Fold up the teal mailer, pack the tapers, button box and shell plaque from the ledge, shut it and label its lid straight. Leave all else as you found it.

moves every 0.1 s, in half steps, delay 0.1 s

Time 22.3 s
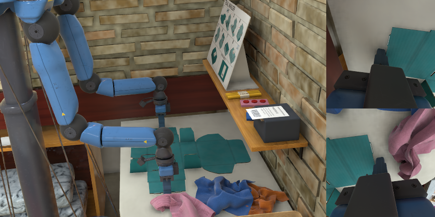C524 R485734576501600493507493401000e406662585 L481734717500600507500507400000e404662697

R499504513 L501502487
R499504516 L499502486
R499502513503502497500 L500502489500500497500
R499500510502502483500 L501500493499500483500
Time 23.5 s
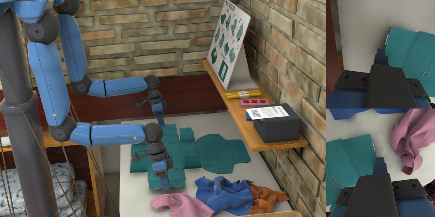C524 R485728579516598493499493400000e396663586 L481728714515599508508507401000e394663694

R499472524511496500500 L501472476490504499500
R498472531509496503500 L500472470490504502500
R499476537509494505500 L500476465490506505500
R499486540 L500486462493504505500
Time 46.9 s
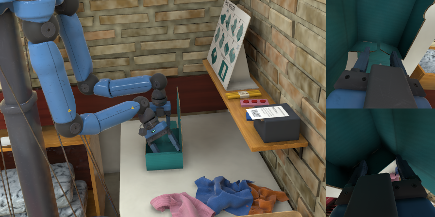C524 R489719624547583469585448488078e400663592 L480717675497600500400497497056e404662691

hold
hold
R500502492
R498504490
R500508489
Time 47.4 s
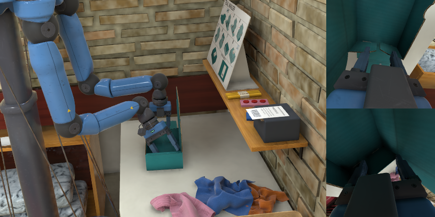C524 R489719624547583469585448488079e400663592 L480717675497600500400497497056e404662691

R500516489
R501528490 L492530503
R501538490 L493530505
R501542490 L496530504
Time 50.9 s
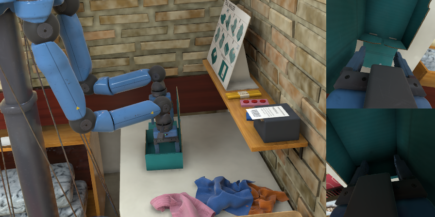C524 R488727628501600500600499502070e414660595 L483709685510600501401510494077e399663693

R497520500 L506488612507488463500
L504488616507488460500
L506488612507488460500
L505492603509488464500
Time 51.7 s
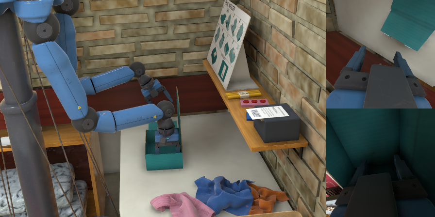C524 R487729628500600500600500503070e415660596 L485709721550586512415551485077e380663690

L500548506501498499500
L501546501
L500528500
hold
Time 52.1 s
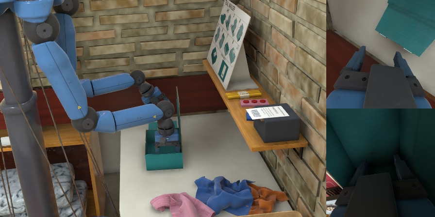C524 R487729628500600500600500503070e415660596 L485718722550586513416552484077e380663690

L499502499
hold
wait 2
L499498501
L497496500
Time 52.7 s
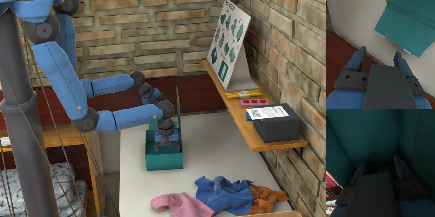C524 R487729628500600500600500503070e415660596 L485718722550586513416552484077e380663690

R499498499
hold
hold
R500502500 L500502500
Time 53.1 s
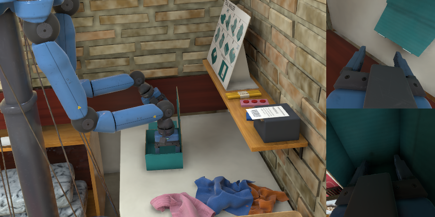C524 R487729628500600500600500503070e414660595 L485718722550586513416552484077e379663690

R498516496 L500518497
R497530492 L501536496500502500500
R497534492 L500542494
R500530494 L500534494
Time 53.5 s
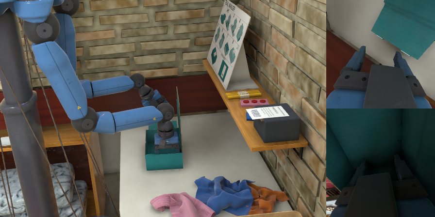C524 R487733627500600500600500503070e414660595 L485723722550586513416552485077e380663690

R500520497 L501506487
R500522497 L502480480
L502470472494502500500
L503470467490506499500
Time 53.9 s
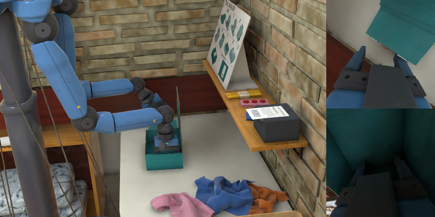C524 R487734627500600500600500503070e415660595 L485723719551585512416552485077e379662691

L503478459487508499500
L503490453487506499500
L504508449490504499500
L505518447
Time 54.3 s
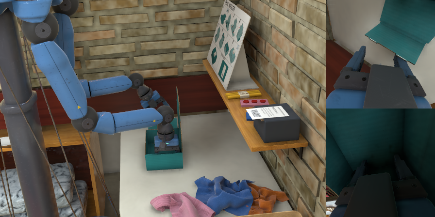C524 R487734627500600500600500503070e415660595 L484719710552585502416552485077e377662691

L504504460
L503484476
L505472483
L506466481
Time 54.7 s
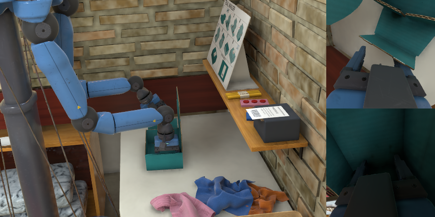C524 R487734627500600500600500503070e415660595 L485718702552585501416552485077e375662692

L505460474
L504458466
L505460456
L506464446
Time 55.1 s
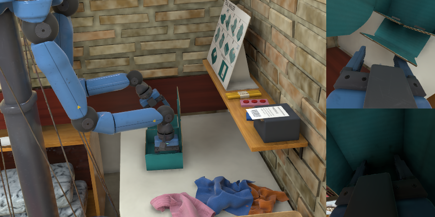C524 R487734627500600500600500503070e415660595 L485709696552585501416552485077e375662694

L506474438
L506486435497502500500
L506496440493504499500
L507504449491504497500
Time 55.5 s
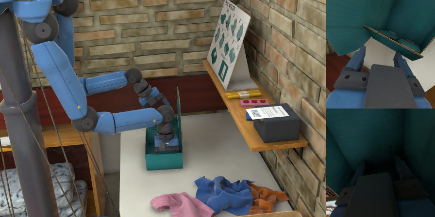C524 R487734627500600500600500503070e415660595 L485704684552585501416551485077e376662696

L507510454500500500500
L506516459509494503500
L504524460516490504500
L506530462519490504500
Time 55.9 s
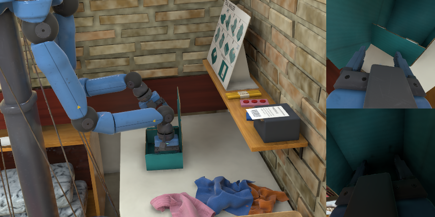C524 R487734627500600500600500503070e415660595 L485706673552585503416552485077e381663697

L504534466520488505500
L505536472520486505500
L504536484519486504500
L506534500519488504500
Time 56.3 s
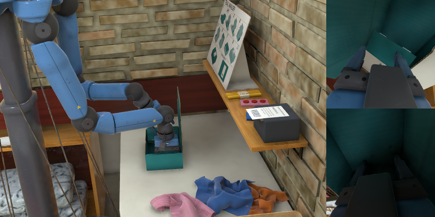C524 R487734627500600500600500503070e415660595 L485713667548585522416552485077e390663694

L506530514516490504500
L509526522511492502500
L510518528507494501500
L507510531501496501500
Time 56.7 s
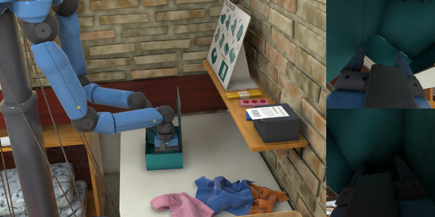C524 R487734627500600500600500503070e415660595 L486718670545583534416552485078e393663692

L505510527500498500500
L502514518
L502528515
L502538515
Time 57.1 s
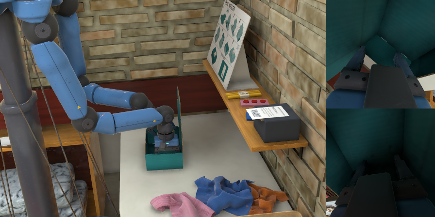C524 R487734627500600501600500503070e415660595 L486720673544583534416552482077e392663693

L501542514
L501548514
L501548514
L501542514
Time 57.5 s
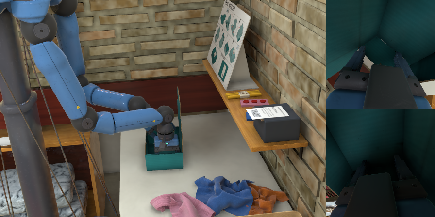C524 R487734627500600501600500502070e416660596 L487722672549579536419557485080e392663693

L496522516
L494504516496500516500
L496490516496500513500
L502482515
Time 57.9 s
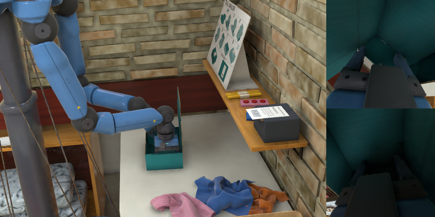C524 R487734627500600501600500502070e415660595 L487721673547581535417554486077e391663694

L503488511
L502496507
L503506506
L503514506
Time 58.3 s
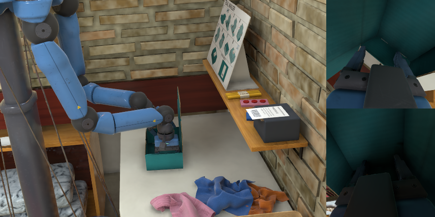C524 R487734627500600500600500502070e415660595 L486719675545583534416552484077e391663694

L502524504
L502532504
L502538504
L502544504
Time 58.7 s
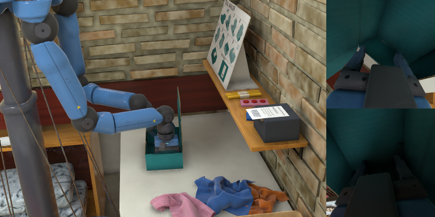C524 R487734627500600500600500502070e416660596 L486721675547581535417554485079e391663694

L500542506
hold
L500540506
hold
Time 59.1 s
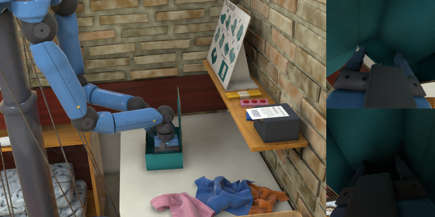C524 R487734627500600501600500502070e416660596 L487722675550579536420558485080e391663694

L500536506
L500522503
R500518497 L501506499
R500506497 L501492493
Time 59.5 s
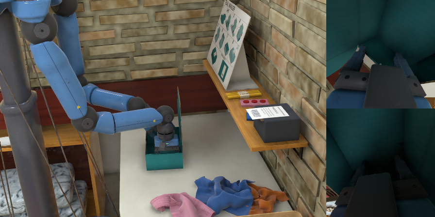C524 R487734627500600501600500502070e415660596 L487722675549579536419557485079e391663694

R501494499 L502480489
R500492494 L500484494497504506500
R501494490 L500494506
R508498491 L507500507
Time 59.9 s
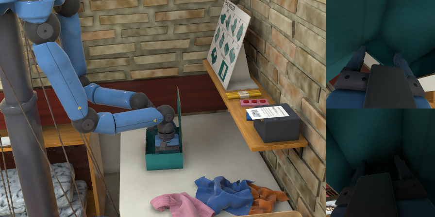C524 R487733626500600500600500502070e414661595 L487719674545583534416552486077e391664694

R524498495 L520500505
R541500497 L537504504
R551502495 L548504504
R544500494 L541502503
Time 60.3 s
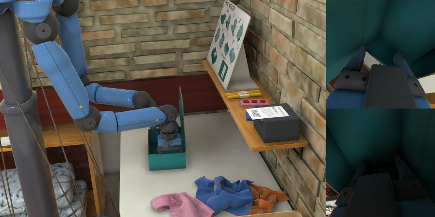C524 R493733625500600500600500503070e421658597 L493719674545583533416552485077e397663691

R531498496500498500500 L527500500
R514492502 L511494497
R502478510501500499480 L501484493500502500500
R492444512501500493500 L497458500487508496500
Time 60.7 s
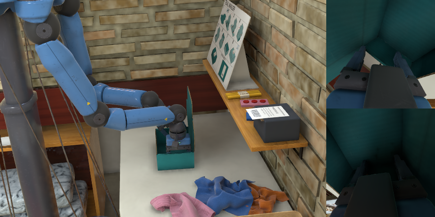C524 R498732626500600500600500503070e425657598 L498718673545583533415551485077e400663689

R486412506501502487482 L496434513474514495460
R482398502504514484500 L497422530470518500460
R480398501506530484500 L500422544469520507460
R484420499512544487500 L504436558474520517460
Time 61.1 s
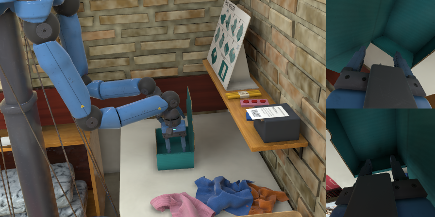C524 R495713627510599502599490496052e415660595 L497703677548587512414549485063e394663693

R491444497517556488500 L510448569480520525468
R496458496518562489500 L513452575483520528500
R496464496517562491500 L511454573483518528500
R493466496517560491500 L508464559487514523500
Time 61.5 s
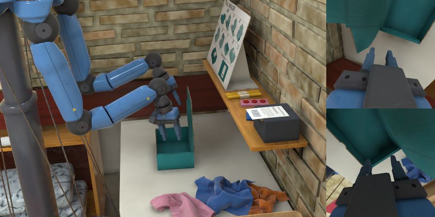C524 R493700626521597507587484454052e408662592 L499691692532594491405531492024e407662695

R491464497518560489500 L504476542492510517500
R491464495518560489500 L501488520496506510500
R493464493518560489500 L500494506
R493464493518562489500
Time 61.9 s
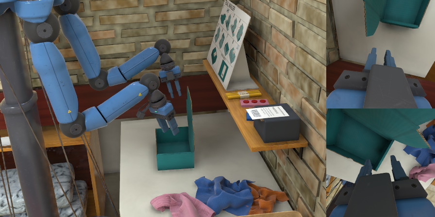C524 R492692625532594508556487418052e402663590 L500687700521596483402521497024e415660698

R494458495518562489500
R495444493518558487500
R500426494516552482500
R506404500511532480500
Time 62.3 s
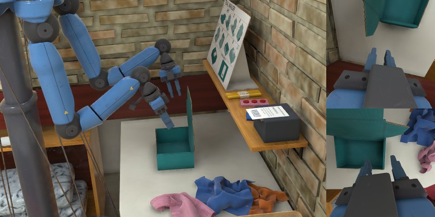C524 R490681624544590503513497401052e400663590 L500687700521596483402521497024e415660698

R511386502505512480500
R517386502502502483500
R524398503499500486500
R540426501498498490500
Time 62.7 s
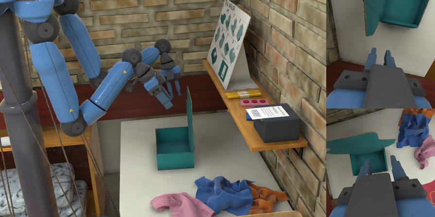C524 R493657624557582502503500400052e409661595 L500687700521596483402521497024e415660698

R558450499
R585464497500496503500
R605470496500496506500
R614472494500496506500
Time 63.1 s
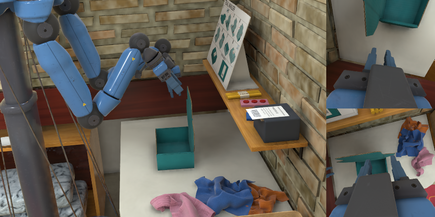C524 R508646624558582503505500400052e428655601 L500687700521596483402521497024e415660698

R616472496500494506500
R615476500499496510500
R615480503499498513500
R615484506499498516500
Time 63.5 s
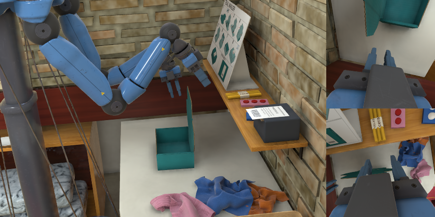C524 R534641623551586504508499400052e450642603 L500687700521596483402521497024e415660698

R609488509499500518500
R587492507499500516500
R558494505499500510500
R528496502499500504500
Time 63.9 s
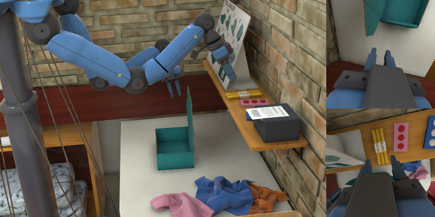C524 R555638625540592503509500400052e466624605 L500687700521596483402521497024e415660698

hold
hold
hold
R514522499500498506500
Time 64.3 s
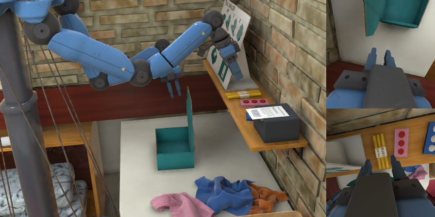C524 R557638625539592503508499400052e467623605 L500687700521596483402521497024e415660698

R527546498500494511500
R521560498
R506566500
R497558500500500500500 L499500499
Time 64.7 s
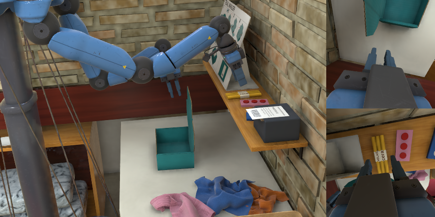C524 R561648625534594504511500401052e468621604 L500687700521596483402521497024e415660698

R497544500
R499530501
R499520501
R500510500
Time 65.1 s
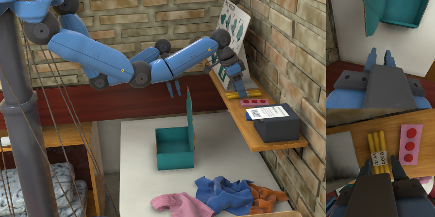C524 R561657625534594504511500401052e466624604 L500687700521596483402521497024e415660698

hold
hold
R499498499500500500486
hold
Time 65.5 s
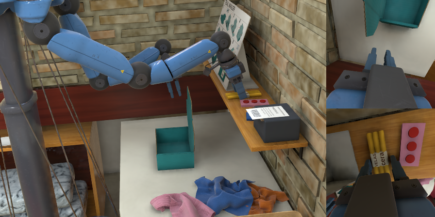C524 R561658624534594504511500401052e466624604 L500687700521596483402521497024e415660698

hold
hold
hold
hold
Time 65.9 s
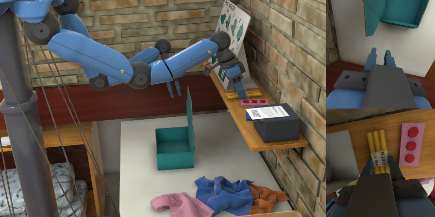C524 R561658624534594504511500401042e466624604 L500687700521596483402521497024e415660698

hold
R500500500500500500495
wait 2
R499476501
R497454500
R490456499500500497500
R477474498501500496500
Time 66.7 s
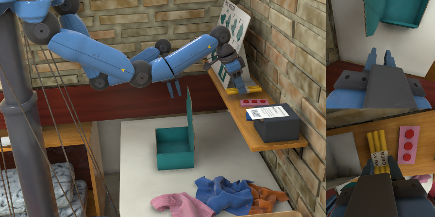C524 R560651624535594504511500401042e466623604 L500687700521596483402521497024e415660698

R449482496501500490500
R421484494501500484500
R399492497501500482500
R387496499502500480500
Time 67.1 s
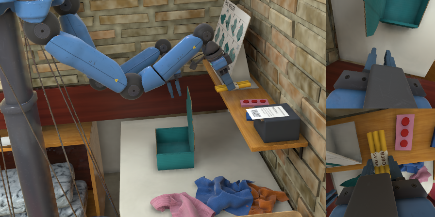C524 R545648624545589505511500401042e453639603 L500687700521596483402521497024e415660698

R384502513502502483500
R387506531501504484500
R394508555500504489500
R404510572500504494500
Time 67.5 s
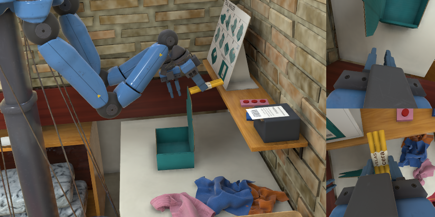C524 R520649630556583505509499400042e432653603 L500687700521596483402521497024e415660698

R407510580501504496500
R410510583501504496500
R411516581500506497500
R414522581
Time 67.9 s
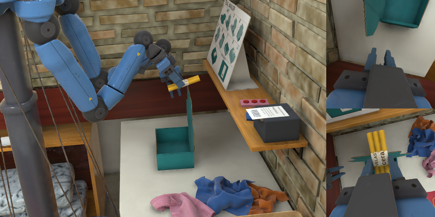C524 R500651648559581502505499400042e420657608 L500687700521596483402521497024e415660698

R430542572500504503500
R451566558500504508500
R476590541501500514500
R497606527502500518500
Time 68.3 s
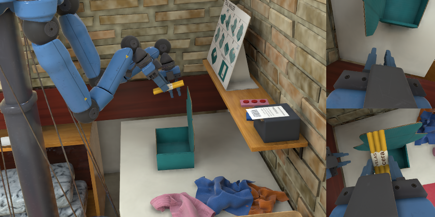C524 R489665661554584500503499400042e413658609 L500687700521596483402521497024e415660698

R505616518501500520500
R508620512501498520500
R509622508502498518500
R510620504501500517500
